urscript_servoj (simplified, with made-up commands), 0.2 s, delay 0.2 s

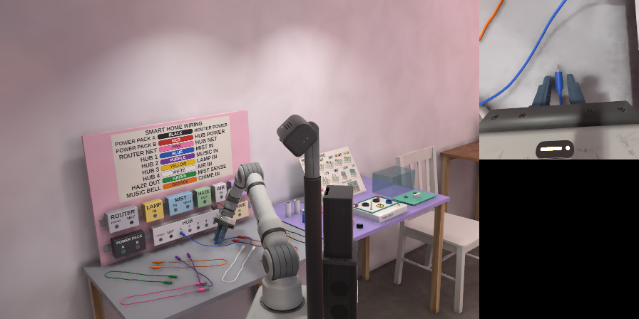R joints 59 49 78 30 68 -127, 457 -463 780, 30 40 -87, 79 -61 -1, 26. Torso joints 361. Base. Camera -231 1455 1691, 27 -93 -25, -96 -26 -6
servoj([1.0311, 0.8508, 1.3675, 0.5209, 1.1900, -2.2100])
rq_move(196)
set_torso([0.361])
set_base([0.000, 0.000, 0.0000])

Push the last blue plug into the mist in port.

servoj([1.0309, 0.8550, 1.3690, 0.5220, 1.1842, -2.2129])
set_base([0.000, 0.000, -0.0001])
